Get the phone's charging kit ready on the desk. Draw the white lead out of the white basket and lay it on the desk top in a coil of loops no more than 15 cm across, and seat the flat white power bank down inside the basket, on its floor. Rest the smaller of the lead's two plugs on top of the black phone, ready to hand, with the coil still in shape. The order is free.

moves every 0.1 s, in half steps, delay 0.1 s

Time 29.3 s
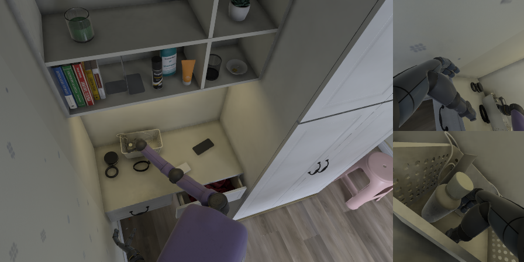C556 R435915486501600496476505597054t517505606i526575606m507575606e501874420 L436878342502506600596471500083t517511604i526408607m507408607e488930265

R503496497
hold
hold
R505496495
hold
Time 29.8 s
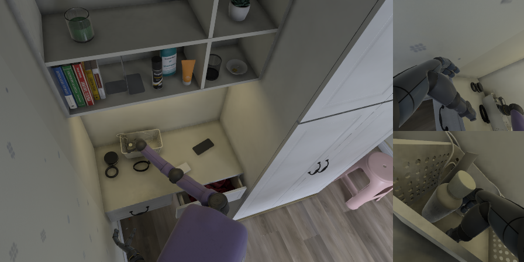C556 R435915487501600496476504597054t517505606i526575606m507575606e501874420 L436878342502506600596471500083t517511604i526408607m507408607e488930265

hold
Ri500499500m500499500
Rt500510500i500488500m500488500
hold
Rt500510500i500488500m500488500
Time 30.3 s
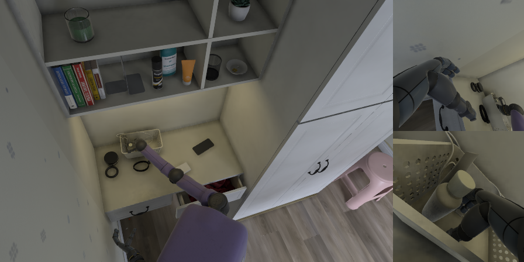C556 R435915486501600496476505597045t517509606i526570607m507570607e501874420 L436878342502506600596471500083t517511604i526408607m507408607e488930265

Rt500510500i500495500m500495500
Ri500495500m500495500
Rt500500499i500498499m500500499
Rt500505498i500494498m500497499
Rt501517495i500485496m500491498
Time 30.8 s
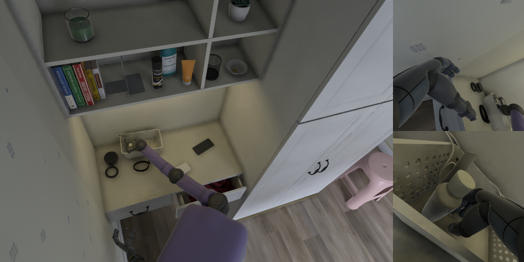C556 R435915486501600496476505597026t517519606i526561606m507561606e501874420 L436878342502506600596471500083t517511604i526408607m507408607e488930265

Rt501517496i500486497m500492499
Rt499496501i500502501m500502501
Rt499490503
hold
Rt500496501i500504501m500504501
